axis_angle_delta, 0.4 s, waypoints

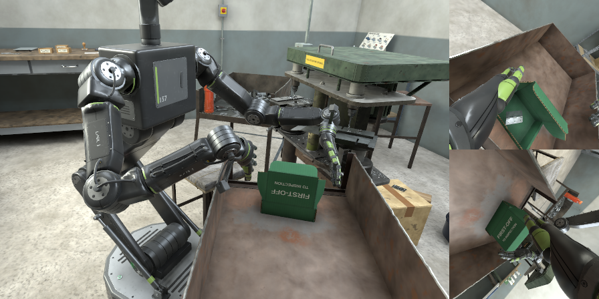R 487 -29 861, 71 63 -33, -70 55 -46, 28, tips 56 104 74, 26 144 97, 5 150 106, -18 144 98, -40 123 85. L 546 193 792, -48 -75 -46, -86 30 41, 30, tips 55 -104 75, 26 -143 96, 4 -153 102, -17 -142 101, -40 -123 85. Base. Camera 740 -744 1253, -46 79 -41, 86 51 2

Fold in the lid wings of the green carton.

right position: -0.1 -1.3 -2.7; rotation: -0.01 0.70 -0.71 26.0; thumb: 0.1 0.0 0.0; index: 0.0 0.0 0.0; middle: 0.0 0.3 -0.4; ring: 0.0 0.0 0.0; little: 0.0 0.0 0.0
left position: 0.0 0.0 0.0; gripper: 3.0; index: 0.0 0.0 0.0; middle: 0.0 0.0 0.0; ring: 0.0 -0.3 -0.4; little: 0.0 0.0 0.0
base: 0.0 0.0 0.0
